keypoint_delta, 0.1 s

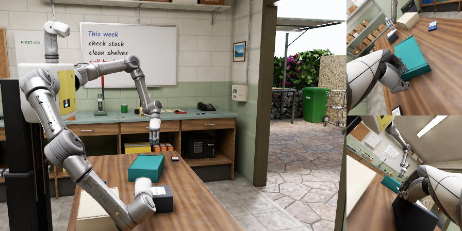R -134 538 1144, -4 64 77, -4 -77 64, 0, tips 17 43 135, 25 58 136, 7 60 136, -11 58 132. L -128 475 1730, -2 100 4, -7 -5 100, 30, tips 15 -28 134, 25 -74 135, 7 -74 135, -12 -75 131. Base. Camera 619, 0 17 98, 100 0 0

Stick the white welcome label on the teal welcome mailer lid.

R500499501501499499501500499t501514495i499494497m500495499r500496499 L500500500499500504500500495t500500500i500501500m500500500 B500500500
